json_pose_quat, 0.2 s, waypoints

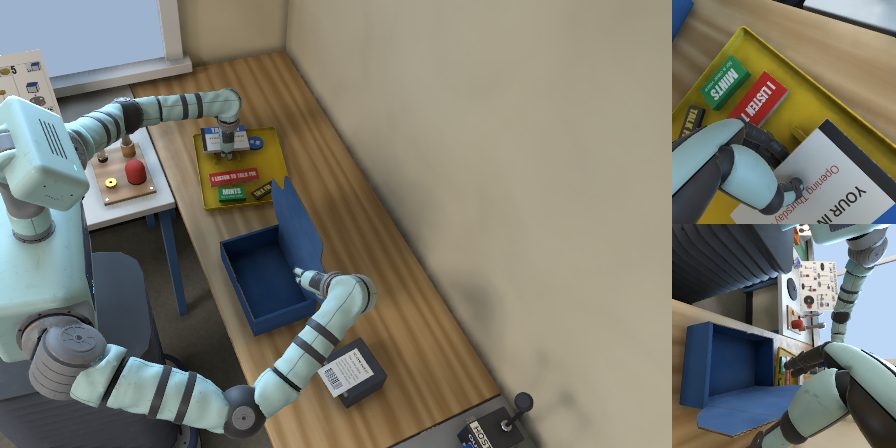R 543 -117 275, 34 32 -88, -70 72 0, 81, tips 13 -10 103, 18 89 104, 3 90 105. L 457 559 43, 3 57 -82, 4 82 57, 15, tips 14 -29 102, 17 -56 104, 4 -58 104. Base. Camera 258 -706 1376, 27 54 -80, 95 -30 12
{"right": {"position": [0.543, -0.117, 0.275], "rotation": [0.224, -0.365, 0.899, 0.090], "gripper": 0.081, "thumb": [0.013, -0.010, 0.103], "index": [0.018, 0.089, 0.104], "middle": [0.003, 0.090, 0.105]}, "left": {"position": [0.457, 0.559, 0.043], "rotation": [0.006, 0.025, 0.954, 0.300], "gripper": 0.015, "thumb": [0.014, -0.029, 0.102], "index": [0.017, -0.056, 0.104], "middle": [0.004, -0.058, 0.104]}, "base": [0.000, 0.000, 0.000]}

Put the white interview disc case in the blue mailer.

{"left": {"position": [0.458, 0.559, 0.049], "rotation": [0.006, 0.025, 0.954, 0.299], "gripper": 0.000, "thumb": [0.015, -0.038, 0.100], "index": [0.017, -0.047, 0.102], "middle": [0.004, -0.052, 0.104]}}
